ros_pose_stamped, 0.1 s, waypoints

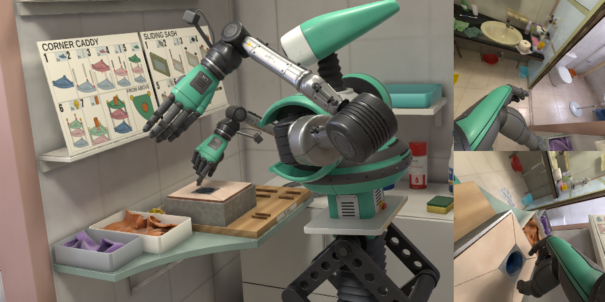R 498 -122 990, 49 -11 -86, -1 99 -13, 37, tips 15 11 125, 15 83 126, 6 44 74, -10 40 66, -22 39 60. L 263 405 1287, 81 -13 -57, 12 -92 38, 96, tips 15 12 123, 21 -106 124, 4 -106 125, -13 -107 122, -28 -104 102. Base. Camera -465 1421 1472, 48 -85 -22, -87 -48 -7
right_pose: {position: {x: 0.4985, y: -0.1222, z: 0.9903}, orientation: {x: -0.021, y: 0.965, z: -0.061, w: 0.254}}
right_gripper: {position: 0.0374}
right_thumb: {thumb_x: 0.0152, thumb_y: 0.0108, thumb_z: 0.1245}
right_index: {index_x: 0.0151, index_y: 0.0827, index_z: 0.1257}
right_middle: {middle_x: 0.0064, middle_y: 0.0437, middle_z: 0.0741}
right_ring: {ring_x: -0.0101, ring_y: 0.0403, ring_z: 0.0662}
right_little: {little_x: -0.0216, little_y: 0.0390, little_z: 0.0599}
left_pose: {position: {x: 0.2625, y: 0.4053, z: 1.2866}, orientation: {x: 0.875, y: 0.141, z: 0.441, w: 0.146}}
left_gripper: {position: 0.0960}
left_thumb: {thumb_x: 0.0150, thumb_y: 0.0120, thumb_z: 0.1231}
left_index: {index_x: 0.0211, index_y: -0.1056, index_z: 0.1242}
left_middle: {middle_x: 0.0040, middle_y: -0.1062, middle_z: 0.1253}
left_ring: {ring_x: -0.0126, ring_y: -0.1069, ring_z: 0.1215}
left_little: {little_x: -0.0282, little_y: -0.1044, little_z: 0.1022}
base: {forward: 0.0000, left: 0.0000, turn_left: 0.000}

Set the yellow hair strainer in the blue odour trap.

right_pose: {position: {x: 0.5115, y: -0.1178, z: 0.9899}, orientation: {x: 0.018, y: 0.966, z: -0.067, w: 0.250}}
right_gripper: {position: 0.0247}
right_thumb: {thumb_x: 0.0152, thumb_y: 0.0218, thumb_z: 0.1245}
right_index: {index_x: 0.0151, index_y: 0.0717, index_z: 0.1257}
right_middle: {middle_x: 0.0064, middle_y: 0.0437, middle_z: 0.0743}
right_ring: {ring_x: -0.0101, ring_y: 0.0403, ring_z: 0.0663}
right_little: {little_x: -0.0217, little_y: 0.0393, little_z: 0.0594}
left_pose: {position: {x: 0.2623, y: 0.4061, z: 1.2861}, orientation: {x: 0.874, y: 0.141, z: 0.441, w: 0.146}}
